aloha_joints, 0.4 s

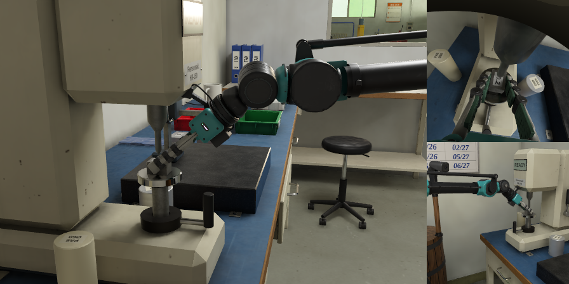R joints -98 4 95 -12 41 16, 143 676 1183, 3 77 -64, 100 -4 0, 32. Camera -658 412 1450, 95 18 -26, 19 -98 0
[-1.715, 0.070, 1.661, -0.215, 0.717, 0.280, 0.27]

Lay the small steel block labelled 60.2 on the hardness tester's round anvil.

[-1.716, 0.070, 1.661, -0.215, 0.719, 0.281, 0.41]
